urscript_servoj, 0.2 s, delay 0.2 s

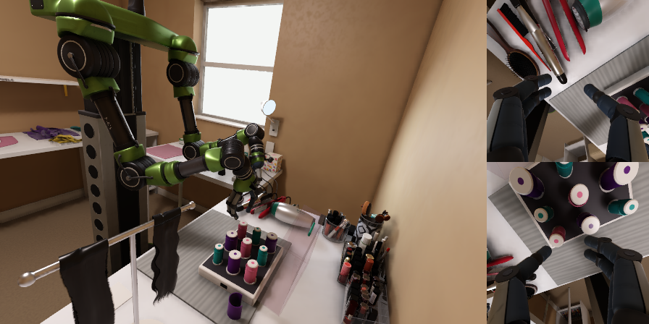R joints -13 18 99 -151 89 -44, 575 -52 170, 1 -2 -100, -43 -90 1, 49, tips 0 -34 145, 12 33 146, -12 32 147. L joints 5 7 115 31 -95 138, 523 200 178, 0 0 -100, 67 -74 0, 49, tips 0 33 145, 12 -32 146, -12 -33 147. Torso joints 616. Base. Camera 811 -703 593, -34 88 -32, 91 40 12
servoj([-0.2312, 0.3101, 1.7352, -2.6319, 1.5617, -0.7761]) # right
rq_move(155) # right
set_thumb([0.000, -0.034, 0.145]) # right
set_index([0.012, 0.033, 0.146]) # right
set_middle([-0.012, 0.032, 0.147]) # right
servoj([0.0795, 0.1286, 2.0085, 0.5363, -1.6529, 2.4077]) # left
rq_move(156) # left
set_thumb([0.000, 0.033, 0.145]) # left
set_index([0.012, -0.032, 0.146]) # left
set_middle([-0.012, -0.033, 0.147]) # left
set_torso([0.616])
set_base([0.000, 0.000, 0.0000])

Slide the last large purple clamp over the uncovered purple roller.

servoj([-0.1828, 0.0274, 2.1592, -2.6025, 1.6982, -0.7174]) # right
rq_move(154) # right
set_middle([-0.012, 0.033, 0.147]) # right
servoj([0.0790, 0.1294, 2.0071, 0.5356, -1.6521, 2.4074]) # left
rq_move(155) # left
set_index([0.012, -0.033, 0.146]) # left
set_middle([-0.012, -0.032, 0.147]) # left
set_base([0.000, 0.000, 0.0002])
